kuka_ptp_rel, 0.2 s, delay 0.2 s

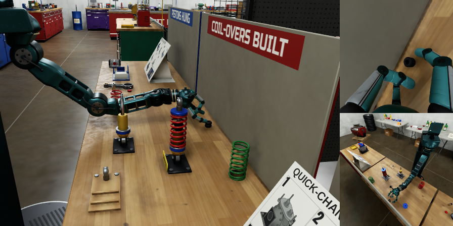R joints 28 43 59 -76 -12 -106, 719 -398 79, 66 -55 -52, -40 33 -86, 78, tips 0 30 107, 49 28 153, -48 28 152. Torso joints 509. Base. Camera -209 -1233 566, 60 71 -38, 77 -64 3

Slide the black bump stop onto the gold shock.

PTP_REL {A1 0.00, A2 -0.02, A3 0.05, A4 0.09, A5 -0.01, A6 -0.09}
GRIP(61.7)
SET_index({index_x -13.0, index_y -8.1, index_z 0.1})
SET_middle({middle_x 13.1, middle_y -7.2, middle_z -0.7})
